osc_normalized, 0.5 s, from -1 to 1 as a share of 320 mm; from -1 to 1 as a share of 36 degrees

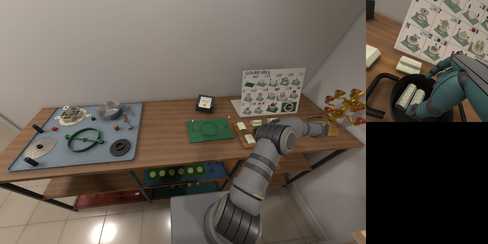R 462 -406 71, 20 31 -93, 96 -27 12, 37, tips 13 5 104, 13 73 105, 5 36 61. Base. Head -6 47. Camera 19 150 661, 68 -7 -73, -10 -99 0

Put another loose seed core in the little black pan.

[0.052, 0.016, 0.047, -0.085, 0.051, -0.384, -0.04, 0.001, -0.007, 0.000, 0.000, 0.014, 0.000, 0.000, 0.000, 0.000, 0.000, 0.000, 0.000, 0.000, 0.000]
